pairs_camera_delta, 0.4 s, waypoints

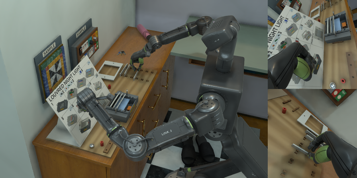R 18 -124 2014, -2 80 60, -96 -18 22, 7, tips 15 36 124, 24 58 126, 6 57 125, -10 40 66, -21 39 59. L -202 125 1544, -1 79 61, 18 60 -78, 0, tips 21 -44 80, 18 -46 124, 6 -44 74, -10 -40 66, -23 -39 60. Base. Camera 1181, 2 -80 -61

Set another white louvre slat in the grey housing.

R: position x=+0 y=+19 z=+15 rotation rx=+0.0 ry=+0.0 rz=-0.1 grip=+1 thumb thumb_x=+0 thumb_y=+0 thumb_z=+0 index index_x=+0 index_y=+0 index_z=+0 middle middle_x=+0 middle_y=+0 middle_z=+0 ring ring_x=+0 ring_y=+0 ring_z=+0 little little_x=+0 little_y=+0 little_z=+0 | L: position x=+0 y=+0 z=+0 rotation rx=+0.1 ry=+0.0 rz=+0.0 thumb thumb_x=+1 thumb_y=-1 thumb_z=+0 index index_x=+0 index_y=-2 index_z=+0 middle middle_x=+0 middle_y=+1 middle_z=+0 ring ring_x=+0 ring_y=+0 ring_z=+0 little little_x=+0 little_y=+0 little_z=+0 | base forward=+0 left=+0 turn_left=+0.0
